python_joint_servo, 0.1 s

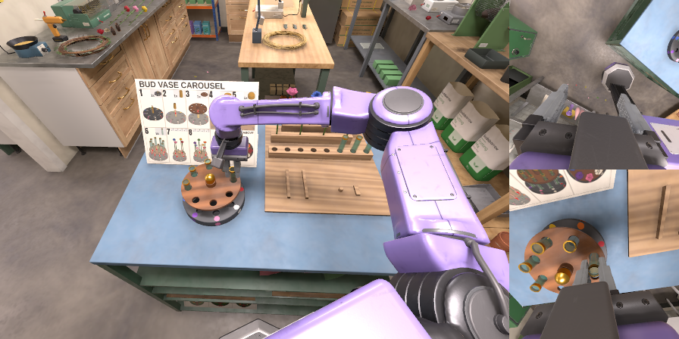R joints 105 33 70 90 -49 -93 106, 539 -131 125, -1 1 -100, -42 -91 -1, 19. L joints 161 -17 -59 91 63 -115 -18, 374 453 442, 0 0 -100, 0 -100 0, 94. Torso joints 823. Base. Head -23 50. Camera 122 -30 635, 60 -25 -76, -38 -92 0
right.servo_j([1.830, 0.578, 1.220, 1.574, -0.851, -1.629, 1.858])
right.gripper.move(0.019)
left.servo_j([2.815, -0.296, -1.031, 1.580, 1.094, -2.001, -0.307])
left.gripper.move(0.094)
torso.move(0.823)
base.move(0.000, 0.000, 0.000)
head.move(-0.393, 0.867)

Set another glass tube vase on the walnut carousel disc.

right.servo_j([1.799, 0.574, 1.204, 1.575, -0.896, -1.582, 1.844])
right.gripper.move(0.014)
left.servo_j([2.815, -0.296, -1.030, 1.579, 1.095, -2.002, -0.306])
